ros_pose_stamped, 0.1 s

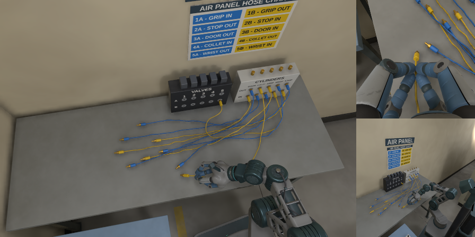R 436 132 71, 37 63 -69, 37 -78 -51, 8, tips 0 -13 158, 13 0 157, 0 13 158, -13 0 157. Base. Camera 176 332 1226, 43 -16 -89, -33 -94 1
pose: {position: {x: 0.4358, y: 0.1323, z: 0.0711}, orientation: {x: -0.910, y: -0.118, z: -0.242, w: 0.314}}
gripper: {position: 0.0076}
thumb: {thumb_x: 0.0000, thumb_y: -0.0133, thumb_z: 0.1578}
index: {index_x: 0.0133, index_y: 0.0000, index_z: 0.1574}
middle: {middle_x: 0.0000, middle_y: 0.0133, middle_z: 0.1576}
ring: {ring_x: -0.0131, ring_y: 0.0000, ring_z: 0.1575}
base: {forward: 0.0000, left: 0.0000, turn_left: 0.000}

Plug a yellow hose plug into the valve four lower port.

pose: {position: {x: 0.4298, y: 0.1207, z: 0.0511}, orientation: {x: -0.904, y: -0.162, z: -0.227, w: 0.325}}
gripper: {position: 0.0000}
thumb: {thumb_x: 0.0000, thumb_y: -0.0132, thumb_z: 0.1578}
index: {index_x: 0.0130, index_y: 0.0000, index_z: 0.1574}
middle: {middle_x: 0.0000, middle_y: 0.0085, middle_z: 0.1556}
ring: {ring_x: -0.0092, ring_y: 0.0000, ring_z: 0.1556}
base: {forward: 0.0001, left: 0.0000, turn_left: 0.000}
